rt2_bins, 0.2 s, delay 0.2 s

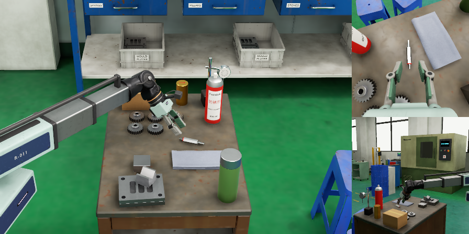R 487 691 62, 63 -2 -78, -2 -100 0, 40. Base. Camera 912 -866 1263, -22 78 -58, 96 28 1

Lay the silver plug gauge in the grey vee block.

0 129 128 124 128 128 128 148 128 128 128
